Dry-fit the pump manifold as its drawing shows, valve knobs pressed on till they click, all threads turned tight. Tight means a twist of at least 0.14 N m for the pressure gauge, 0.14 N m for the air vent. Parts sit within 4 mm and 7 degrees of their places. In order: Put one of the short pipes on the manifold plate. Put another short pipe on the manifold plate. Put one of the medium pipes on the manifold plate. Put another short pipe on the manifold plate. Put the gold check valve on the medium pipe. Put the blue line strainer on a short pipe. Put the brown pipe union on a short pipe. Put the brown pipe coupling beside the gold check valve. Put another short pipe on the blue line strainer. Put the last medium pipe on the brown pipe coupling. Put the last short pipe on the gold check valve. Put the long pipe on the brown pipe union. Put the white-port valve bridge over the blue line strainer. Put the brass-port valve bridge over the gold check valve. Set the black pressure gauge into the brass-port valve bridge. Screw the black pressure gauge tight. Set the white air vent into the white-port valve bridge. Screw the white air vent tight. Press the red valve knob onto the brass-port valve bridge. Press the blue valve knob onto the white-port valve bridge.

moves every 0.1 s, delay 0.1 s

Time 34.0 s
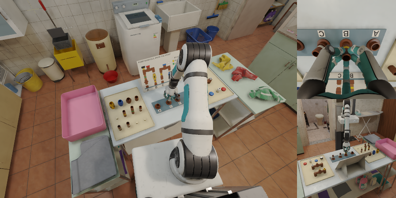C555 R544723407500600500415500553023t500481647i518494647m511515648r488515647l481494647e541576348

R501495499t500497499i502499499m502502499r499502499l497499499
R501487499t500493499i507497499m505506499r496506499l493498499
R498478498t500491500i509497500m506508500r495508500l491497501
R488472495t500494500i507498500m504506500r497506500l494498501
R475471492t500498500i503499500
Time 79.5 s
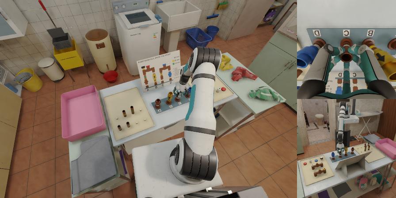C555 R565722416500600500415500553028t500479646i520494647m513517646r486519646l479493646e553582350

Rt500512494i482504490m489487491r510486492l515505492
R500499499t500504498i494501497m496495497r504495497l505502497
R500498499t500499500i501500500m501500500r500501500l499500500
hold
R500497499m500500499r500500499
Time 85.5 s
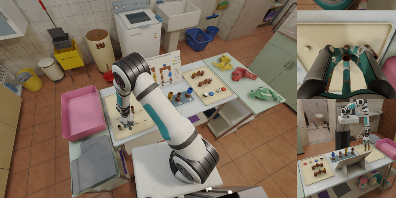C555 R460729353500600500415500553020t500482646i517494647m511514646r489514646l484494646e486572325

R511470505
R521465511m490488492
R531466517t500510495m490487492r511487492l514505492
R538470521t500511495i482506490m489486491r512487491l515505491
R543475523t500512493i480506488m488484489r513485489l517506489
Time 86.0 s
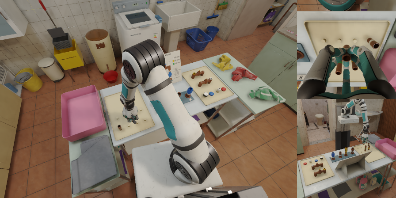C555 R470714359500600500415500553019t500483646i517495647m511514646r489514646l484495646e496561323

R545479524t500514492i478507486m487483487r514483487l519506487
R545482524l519506488
R546483524
R546483525
R546484525
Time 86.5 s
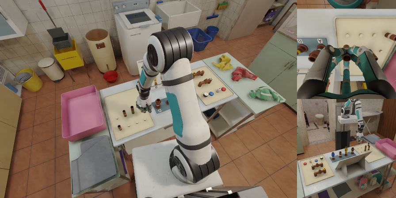C555 R496703373499600500415500553019t500483646i517495647m511514646r490514646l484495646e516552326

R546484525
R546485525
R546485525i477506486m486483487r515484488
R547485526
R547486525t500511494i480506488m488485489r513487490l515505491
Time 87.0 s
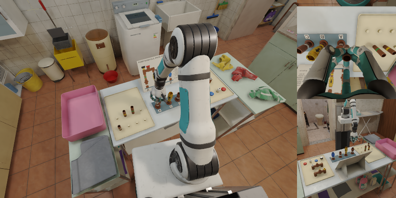C555 R519696386499600500415500553019t500483646i517494647m511514646r490514646l484495646e527550327

R547487525t500513493i479506487m487483487r514485488l517506489
R546487525t500511494i480506488m488485489r513487490l515505491
R546486525t500510495i482505490m489487491r512488491l513504492
R546487525
R547488525
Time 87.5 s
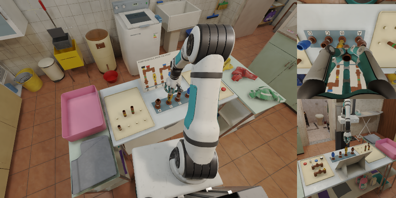C555 R544689400499600500415500553019t500483646i517494647m511514647r490514647l484495646e540552329

R547489525t500511494i481506489m488486490l514504492
R547490525
R547491526i480506488m487485489r513487490l515505491
R546493526
R545498525
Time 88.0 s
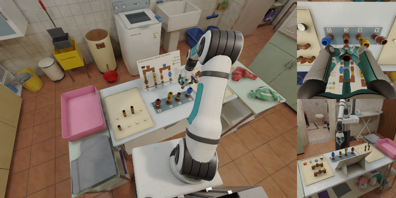C555 R571683416499600500415500553019t500483646i517494647m511514646r490514647l484495646e553560336

R543503523
R537511519
R529517515t501513492i478507486m486484487r514485488l517505489
R520520510t501514492i477508486m485483487r514484487l518505489
R511519506
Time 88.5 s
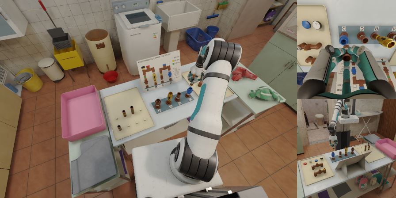C555 R589690425499600499415500553019t500483646i517494647m511514646r490514647l484495646e562574343

R505514502
R501509500t501511494i480506488m487485489r513487490l515504491
R500504499t501509496i483505491m489488491r512490492l512503494
Rt501509495i483505490
Rt501509495
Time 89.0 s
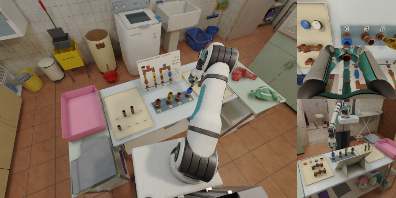C555 R591695426500600500415500553019t500482646i517494647m511514647r490514647l484494646e563578345

Rt501510495l512504493
hold
R499499499
R498499499
R497499499
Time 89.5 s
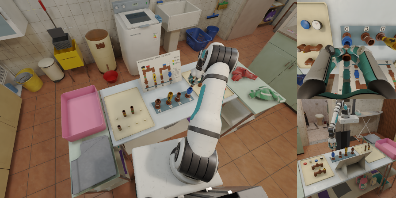C555 R591695426500600500415500553019t500482646i517494647m511514647r490514647l484495646e563578345

hold
hold
hold
R500508498
R499517497500500501500
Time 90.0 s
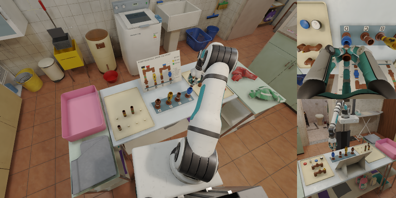C555 R590697426500600500415500553019t500482646i517494647m511514647r490514647l484495646e563578345

R499519498
R500513499
R500510499
R500509499
R500509499
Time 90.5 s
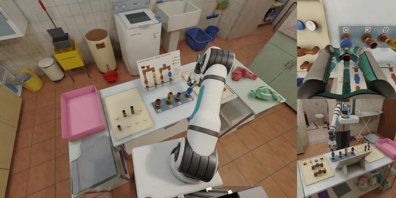C555 R590704426499600500415499553019t500482646i517494647m511514647r490514647l484495646e564582347

R500508498
R499504499
R499501499
Rt501510494i481506489m489486490r512488491
Rt501512494i480506488m488485489r513487490l515505492
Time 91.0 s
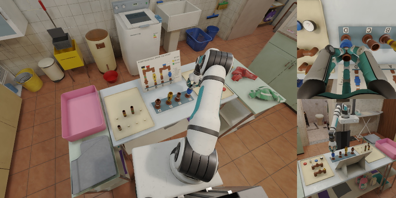C555 R590707426499600500415499553019t500483646i517494647m511514646r490514647l484495646e564584348

Rt501509495i484505490m490488491r510489492l512504493
R500499498t500503499i494502498m496496498r504496498l504501498
Rt500499500i501500500m500501500r500501500l499500500
R500498499r500501500
Rt500499500m500501500l499500500
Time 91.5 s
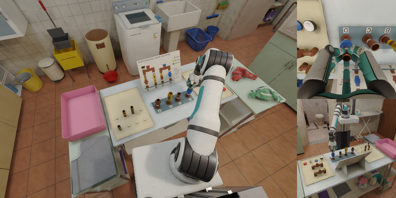C555 R590707426499600500415499553022t500481646i518494648m512515647r489515647l482494646e564584348

R500498499t500499500i500500499r500501500
R499495499t500497499i502499499m501502499r499502499l497499499
R499486499t500493500i508497499m504506499r496506499l494498500
R497477498500500499500t500493500i509497499m505507499r495507499l492497500
R487471494i506498500m504505500r496505500
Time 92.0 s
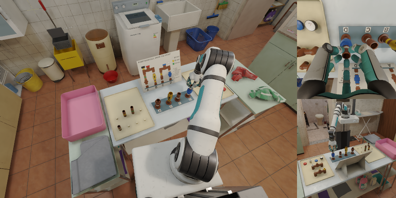C555 R590703426499600500415499553031t500476646i523492646m514519646r487519646l478493646e564583347

R474469490
R462475485500499500500m500501501
R455484483t500499500
R452492482
R450497481
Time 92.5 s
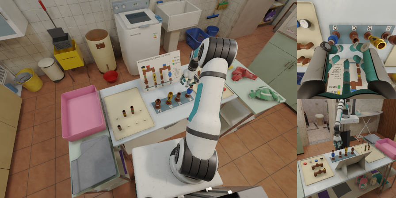C555 R572691420500600500415500552040t500472646i527491646m516523647r484522646l473491646e555568341

R450501480500499500500
R450502480
R450503481
R450504481500499501500
R451504481
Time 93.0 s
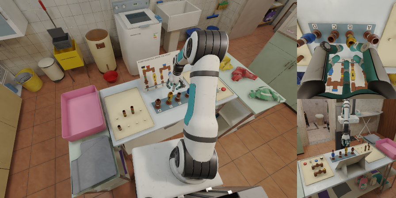C555 R545693410501600500414500551040t500472646i527491646m516523647r484522646l473491646e542559337

R451504481
R451505481499499500500
R451506481
R451506481500499501500
R451506481
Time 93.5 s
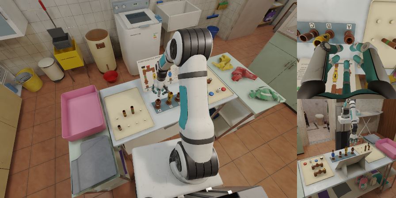C555 R515696399501600500413501549040t500472646i527491646m516523647r484522646l473491646e527556333

R451506481
R451506482500499501500
R451507481
R452507481
R452508481500499500500
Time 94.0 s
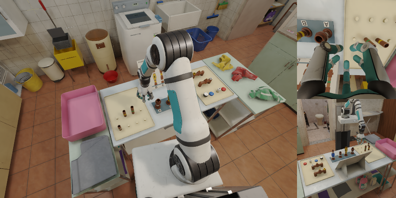C555 R488700389500600500413500548040t500472646i527491646m516523647r484522646l473491646e513558330

R452508481
R452509482500499501500
R453511482
R455515483500499501500
R458520483
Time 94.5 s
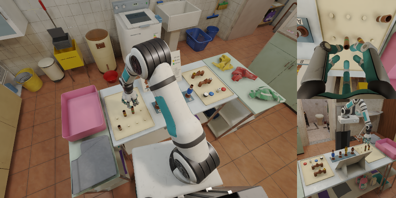C555 R462707380501600500412501547040t500472646i527491646m516523647r484522646l473491646e498564328

R466522486
R477522490
R489519495
R498514498
R501506499
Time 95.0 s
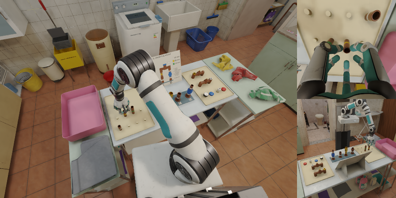C555 R450717376501600500412501547040t500472646i527491646m516523647r484522646l473491646e490572329

R502501499
hold
hold
hold
hold
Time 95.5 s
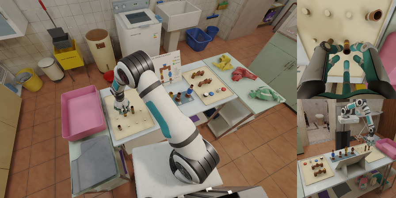C555 R450719376500600500412500547040t500472646i527491646m516523647r484522646l473491646e489573329

R502499499
R503499500
hold
hold
hold
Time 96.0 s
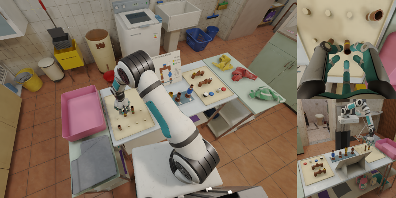C555 R451719376500600500412500547040t500472646i527491646m516523647r484522646l473491646e490573329

R501508498t500502500i498501500m498497499r501498500l502501500
R501516498t500504500i496501500m497495499r502497500l504501500
R501517499r503497500
R501513499t500504500i496501500m497496500r503497500l504501500
R501506499t500504500i496502500m498497500r503496500l504502500
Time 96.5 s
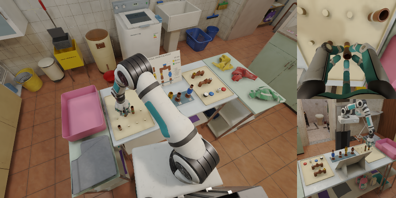C555 R451725376500600500412500547032t500476646i524492646m514519646r486520646l477492646e488577331

R501501499t500504500i496502500m498497500r502496500l504502500
Rt500504500i496502500m497496500r502496500l504502500
Rt500504500i495501500r503496500l504501500
Rt500504500i495501500m497496500r503496500l505501500
Rt500501499i498500499m499499499r501499499l502500499
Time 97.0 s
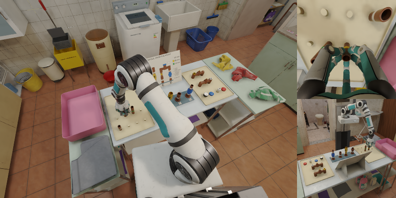C555 R451726376500600500412500547022t500481647i518494647m511515647r489515647l481494647e488579332

Rt500506497i491503495m494492495r505492495l509503495
Rt500511494i484505490m490486490r510486490l516505490
R501498499t500515492i480507487m487482487r512483487l520507487
R501488499t500514492l519507488
R502476500i481506488m488484488r511484488
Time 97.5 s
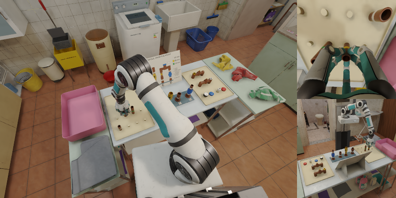C555 R451725376500600500412500547018t500482646i517495646m510513646r490514646l483494646e488579331

R507463501r511484489
R512454503
R516448505500501500500
R519447506
R525450508
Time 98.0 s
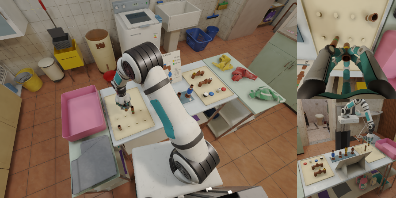C555 R457700378500600501412499548018t500482646i517495646m510514646r490514646l483494646e498560324

R532456510
R539465513499501500500
R546473515i481504489l518508489
R551481517500501499500
R552487518
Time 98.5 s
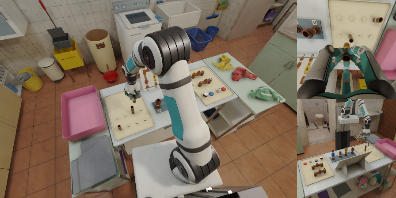C555 R476683384499600500413500548018t500482646i517495646m510514646r490514646l483494646e510550320

R553492517500501499500
R554495518
R554498518500501500500
R554500518500501500500
R554501517
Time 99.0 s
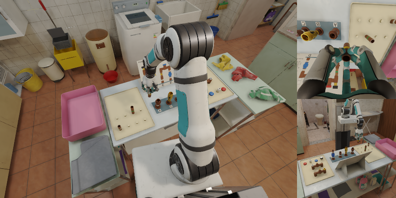C555 R504681394499600500413500550018t500482646i517495646m510513646r490514646l483495646e523548322

R554502517501501499500
R554502518
R553502518500501500500
R553504518500501500500
R554504518
